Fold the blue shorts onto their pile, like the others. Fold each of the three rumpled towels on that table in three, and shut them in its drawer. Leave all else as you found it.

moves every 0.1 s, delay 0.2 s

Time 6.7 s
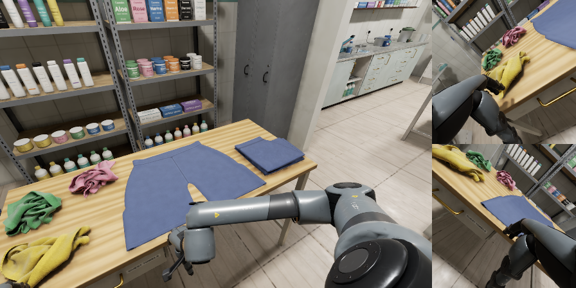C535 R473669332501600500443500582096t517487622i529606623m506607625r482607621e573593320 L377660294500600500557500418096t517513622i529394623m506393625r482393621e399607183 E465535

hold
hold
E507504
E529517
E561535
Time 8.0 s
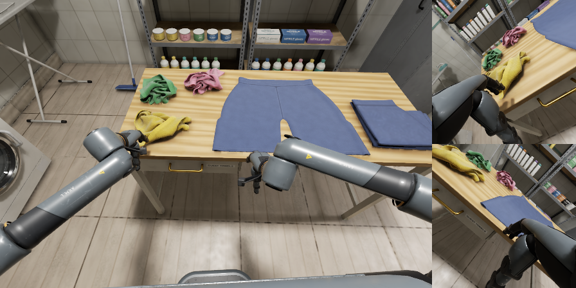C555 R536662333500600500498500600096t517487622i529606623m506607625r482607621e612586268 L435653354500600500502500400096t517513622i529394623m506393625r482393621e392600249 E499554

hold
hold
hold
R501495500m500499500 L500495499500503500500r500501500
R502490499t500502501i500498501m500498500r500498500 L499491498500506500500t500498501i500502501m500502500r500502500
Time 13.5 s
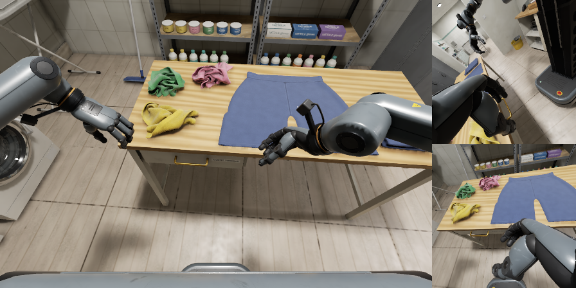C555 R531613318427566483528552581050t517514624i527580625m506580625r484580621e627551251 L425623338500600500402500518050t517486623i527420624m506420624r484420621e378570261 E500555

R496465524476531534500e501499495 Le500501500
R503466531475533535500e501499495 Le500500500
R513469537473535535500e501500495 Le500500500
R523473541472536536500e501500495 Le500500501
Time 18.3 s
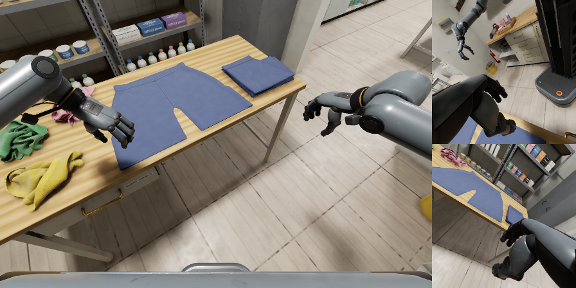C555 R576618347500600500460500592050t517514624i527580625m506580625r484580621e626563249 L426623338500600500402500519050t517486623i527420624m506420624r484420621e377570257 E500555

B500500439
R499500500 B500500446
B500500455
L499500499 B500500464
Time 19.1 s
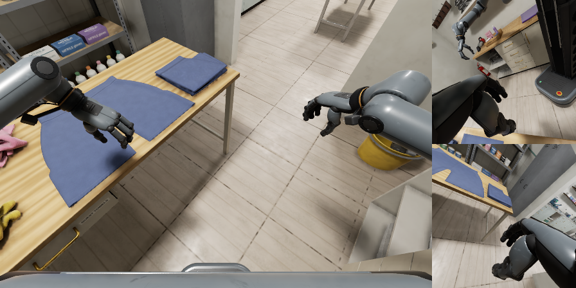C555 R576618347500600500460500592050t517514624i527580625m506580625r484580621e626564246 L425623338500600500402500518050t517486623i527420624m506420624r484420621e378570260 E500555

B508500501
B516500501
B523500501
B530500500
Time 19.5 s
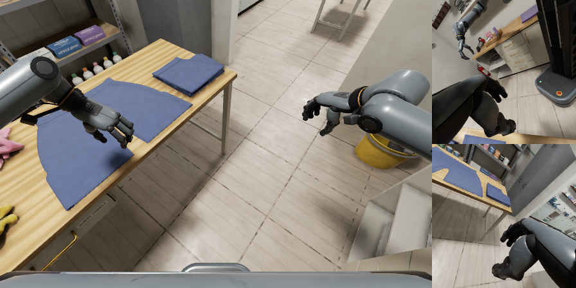C555 R575618348500600500460500592050t517514624i527580625m506580625r484580621e627564246 L425623338500600501402500518050t517486623i527420624m506420624r484420621e378570261 E500555

B537500500
B543500500
B548500500
B553500500
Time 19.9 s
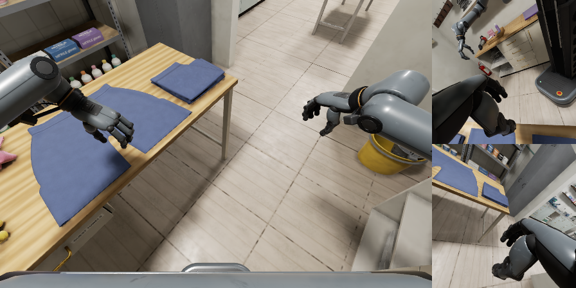C555 R575618348500600500460500592050t517514624i527580625m506580625r484580621e627564244 L425623338500600501402500518050t517486623i527420624m506420624r484420621e378570259 E500555

B558500500
L500501501 B562500501
B566500501
B568500501
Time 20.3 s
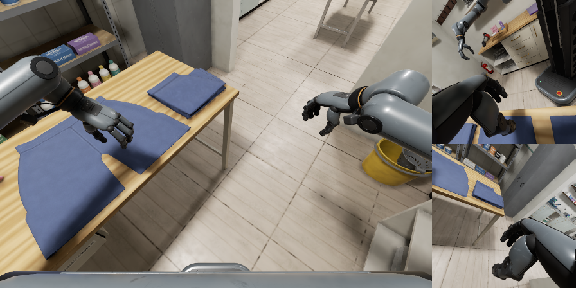C555 R575618348500600500460500592050t517514624i527580625m506580625r484580621e627564243 L425623338500600500402500518050t517486623i527420624m506420624r484420621e378570258 E500555

B570500500
B571500500
B572500500
B571500501
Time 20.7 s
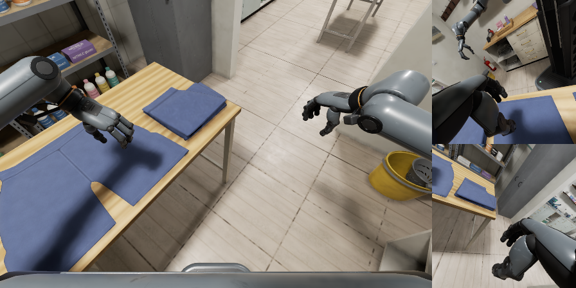C555 R575618347500600500460500592050t517514624i527580625m506580625r484580621e627564242 L425623338500600500402500518050t517486623i527420624m506420624r484420621e378570257 E500555

B570500501
B568500501
R500499499 B566500500
B563500500
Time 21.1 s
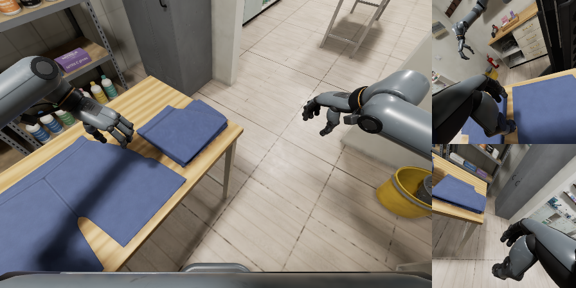C555 R575618347500600500460500592050t517514624i527580625m506580625r484580621e627564242 L425623338500600500402500518050t517486623i527420624m506420624r484420621e378570257 E500555

B559500500
B555500500
B550500500
B544500500
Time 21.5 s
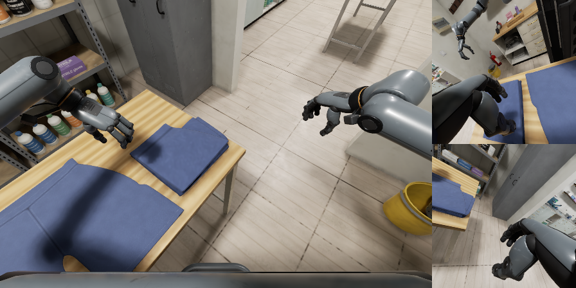C555 R575618347500600500460500592050t517514624i527580625m506580625r484580621e627564242 L425623338500600500402500518050t517486623i527420624m506420624r484420621e378570257 E500555

B538500501
B532500501
B525500500
B518500500
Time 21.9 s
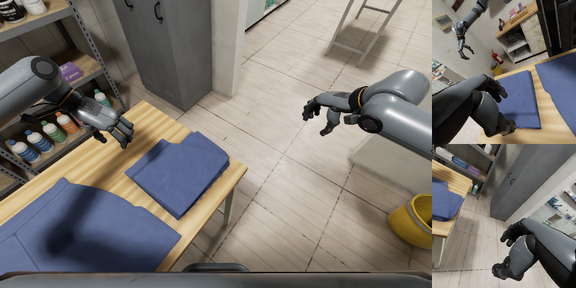C555 R575618347500600499460500592050t517514624i527580625m506580625r484580621e627564243 L425623338500600500402500518050t517486623i527420624m506420624r484420621e378570258 E500555

B511500500
hold
B500500503
B499500509
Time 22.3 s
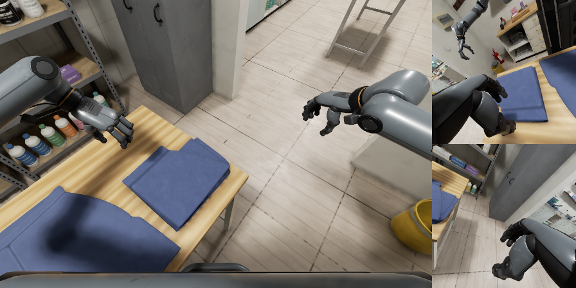C555 R575618347500600499460500592050t517514624i527580625m506580625r484580621e627564245 L425623337500600500402500518050t517486623i527420624m506420624r484420621e378570260 E500555

B500500517
B500500524
L498501501 B500500530
R498500501 B500500536
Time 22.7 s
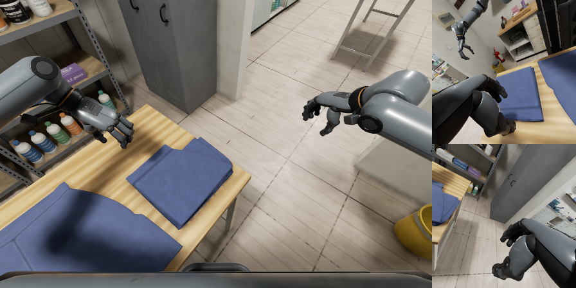C555 R575618348500600500460500592050t517514624i527580625m506580625r484580621e627564245 L425623338500600500402500518050t517486623i527420624m506420624r484420621e378570262 E500555

B500500541
B500500546
R500500500500499500500 B500500551
B500500556
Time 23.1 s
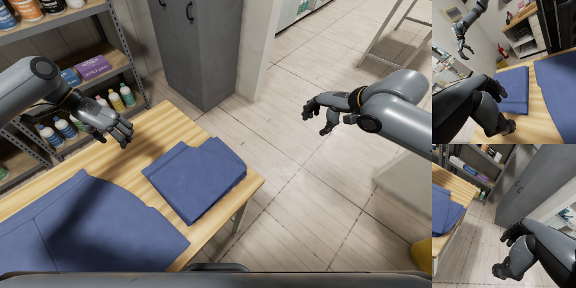C555 R575618348500600500460500592050t517514624i527580625m506580625r484580621e627564244 L425623338500600500402500518050t517486623i527420624m506420624r484420621e379570263 E500555

R499500500 L499500500 B500500561
B500500566
B500500570
B500500573
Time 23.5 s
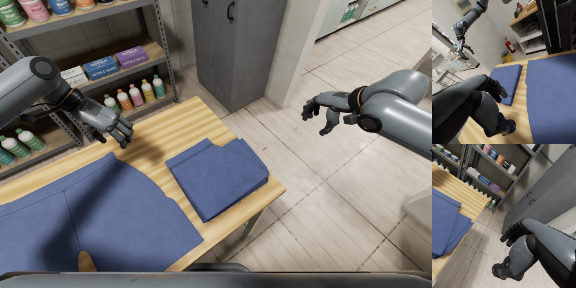C555 R575618348500600500459500591050t517514624i527580625m506580625r484580621e627564243 L425623338500600500402500518050t517486623i527420624m506420624r484420621e379570263 E500555

L500500499 B500500576
B500500579
B500500582
R499499500 B500500584
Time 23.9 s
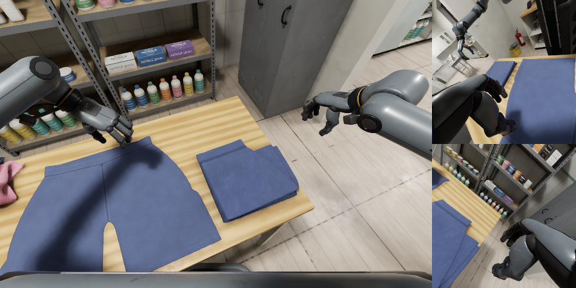C555 R575618348500600500459500591050t517514624i527580625m506580625r484580621e627564242 L425623337500600500402500518050t517486623i527420624m506420624r484420621e379570264 E500555

B500500585
B500500585
B500500586
B500500586
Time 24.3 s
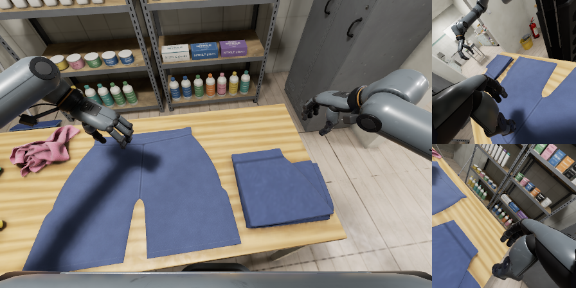C555 R575618348500600500459500591050t517514624i527580625m506580625r484580621e627564246 L425623337500600500402500518050t517486623i527420624m506420624r484420621e378570260 E500555

B500500585
B500500583
B500500582
B500500580
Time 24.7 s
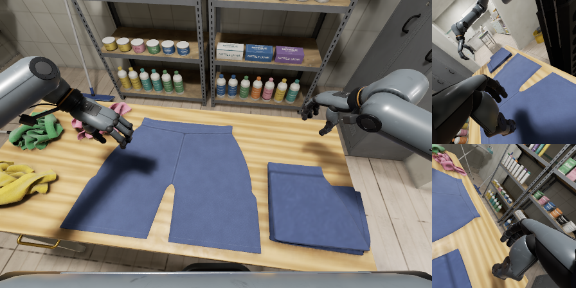C555 R575618348500600500459500591050t517514624i527580625m506580625r484580621e627564242 L425623337500600500402500518050t517486623i527420624m506420624r484420621e379570264 E500555

B500500578
B500500574
B500500571
R501500499 B500500566
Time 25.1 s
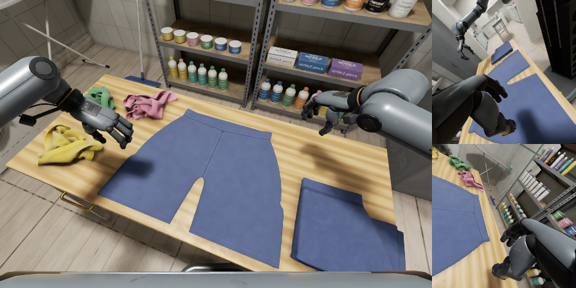C555 R575618348500600500459500591050t517514624i527580625m506580625r484580621e627564243 L425623337500600500402500518050t517486623i527420624m506420624r484420621e379570264 E500555

B500500562
B500500557
B500500553
B500500548
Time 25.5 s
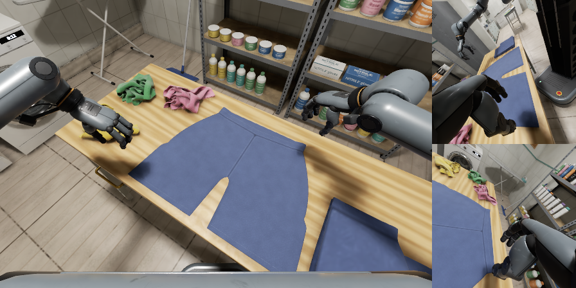C555 R575618348500600500459500591050t517514624i527580625m506580625r484580621e627564243 L425623337500600500402500518050t517486623i527420624m506420624r484420621e379570263 E500555

R501500500 B500500542
B500500536
L501499500 B500500529
B500500524
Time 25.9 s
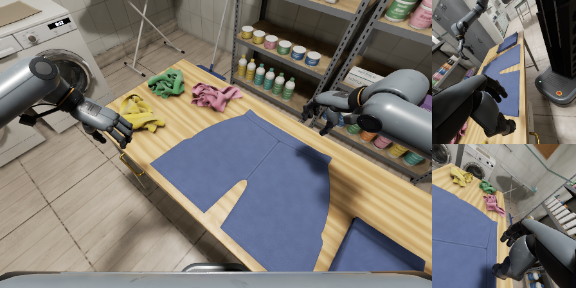C555 R575618348500600500459500591050t517514624i527580625m506580625r484580621e627564244 L425623337500600500402500518050t517486623i527420624m506420624r484420621e379570262 E500555

R501500499 B500500518
L501500501 B500500512
hold
R501500500 L501500500
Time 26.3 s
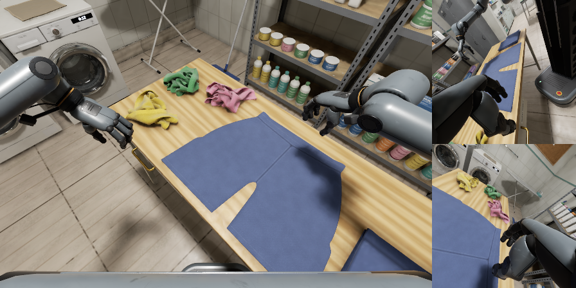C555 R575618347500600500459500591050t517514624i527580625m506580625r484580621e627564245 L425623338500600500402500518050t517486623i527420624m506420624r484420621e378570261 E500555

hold
hold
hold
hold
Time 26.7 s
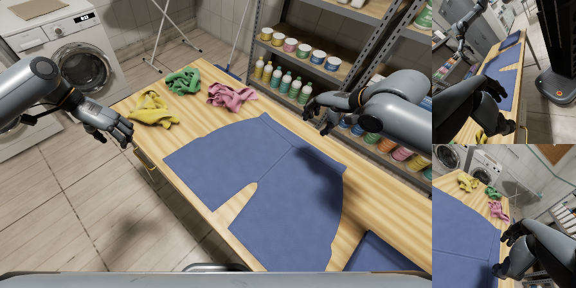C555 R575618347500600500459500591050t517514624i527580625m506580625r484580621e627564246 L425623338500600500402500518050t517486623i527420624m506420624r484420621e378570260 E500555

hold
E487504
E462511
E438517
E431519
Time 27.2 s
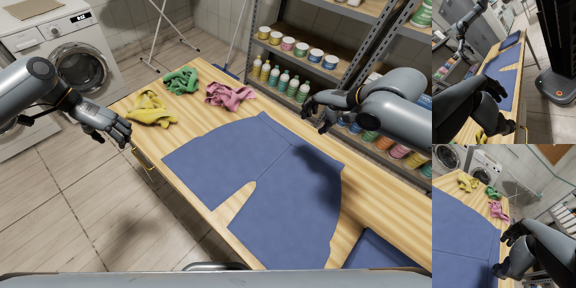C556 R572618349500600500457500590050t517514624i527580625m506580625r484580621e626564249 L422623336500600500401500515050t517486623i527420624m506420624r484420621e377570257 E498555

E446515
hold
hold
hold
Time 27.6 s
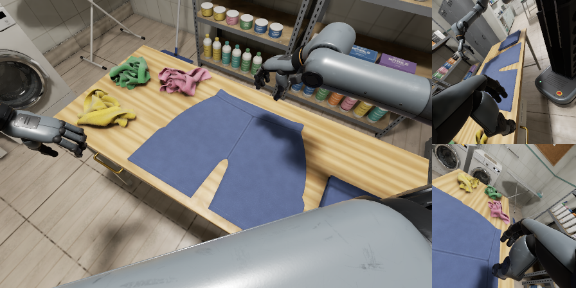C560 R539617365500600500435500576050t517514624i527580625m506580625r484580621e617562282 L398621313500600500401500489050t517486623i527420624m506420624r484420621e374568226 E484560

hold
hold
hold
R495501506 L504500503500502500500i500501500
R488502514501499500500t500501500r500499500 L507501507500504500500t500499500i500500501m500499500r500501500
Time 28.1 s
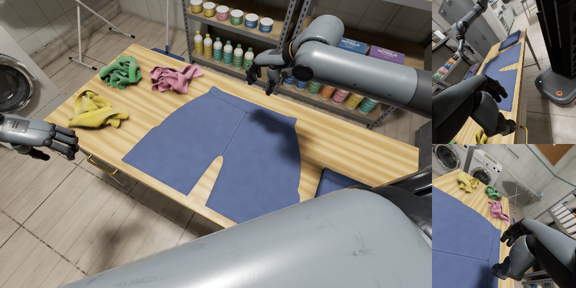C560 R535616366500600500433500574050t517514624i527580625m506580625r484580621e616562285 L396621311500600500401500487050t517486623i527420624m506420624r484420621e375568223 E482560

R481504523501498499500i500499500m500499500 L511504512500506500500t500495500i500502500m500501500
R476507530501498499500m500499500r500498500 L515507515500508500500t500499500r500502500
R471510534501498499500t500504500i500497500 L517510517500511500500t500497500
R469513536502498499500t500502500i500498500m500498500 L518512518500512500500t500494499i500504500m500502500
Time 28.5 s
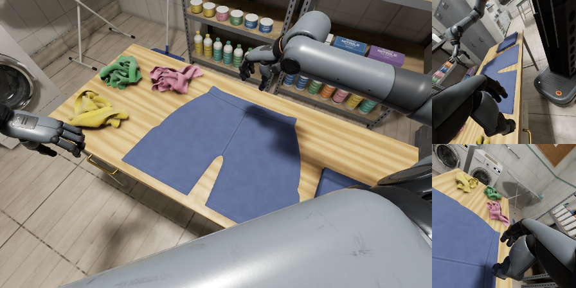C560 R529618374501600500432500573049t517514624i527580625m506580625r484580621e611568291 L399622314500600500400500494047t517484623i526421625m506420624r484420621e375571227 E482560

R470516535502497499500t500503500i500498500r500499500 L519515517500512500500t500499500i500500501m500500501r500501500
R472518532502497500500t500501500m500498500r500499500 L518517516500512500500t500496500i500503500m500501500r500502500
R475521530503497500500t500503500i500498500 L517519514500512500500t500503500i500499500m500502500
R477523528503497499500t500499500i500499500r500498500 L515521513500512500500t500501500i500501500m500503500
